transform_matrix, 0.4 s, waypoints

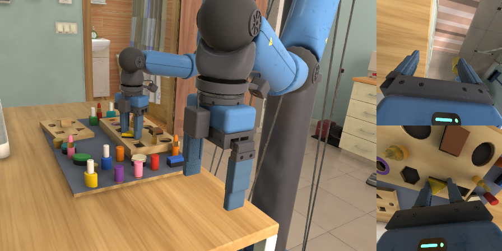R 406 -157 59, -1 0 -100, -49 87 0, 39. L 504 385 185, 0 0 -100, 0 100 0, 94. Base. Camera 761 705 409, -52 -79 -32, -85 53 7
right matrix: -0.870 -0.493 -0.006 0.406 -0.493 0.870 -0.002 -0.157 0.006 0.001 -1.000 0.059; gripper: 0.039
left matrix: -1.000 -0.001 0.002 0.504 -0.001 1.000 0.001 0.385 -0.002 0.001 -1.000 0.185; gripper: 0.094
base: 0.000 0.000 0.000

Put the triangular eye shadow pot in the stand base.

right matrix: -0.870 -0.493 -0.009 0.406 -0.493 0.870 -0.002 -0.156 0.009 0.002 -1.000 0.058; gripper: 0.052
left matrix: -1.000 0.000 0.002 0.505 0.000 1.000 0.001 0.385 -0.002 0.001 -1.000 0.185
